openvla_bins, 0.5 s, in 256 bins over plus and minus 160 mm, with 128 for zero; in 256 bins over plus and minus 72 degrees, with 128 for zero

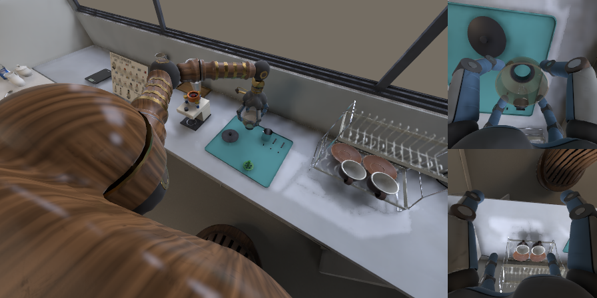R 574 257 242, 0 57 82, -30 -78 55, 195, tips 0 -110 179, 109 0 179, 0 109 179, -109 0 179. L 168 -197 913, 0 57 82, -27 -79 55, 106, tips 0 62 179, 63 0 179, 0 -63 179, -63 0 178. Base. Camera 1649, 0 -57 -82

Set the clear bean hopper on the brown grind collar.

128 128 128 128 128 128 255 128 128 128 128 128 128 128 128 128 128 128 128 84 80 88 128 128 128 119 128 128 128 128 128 128 128 128 128 128 128 128 128 128 128
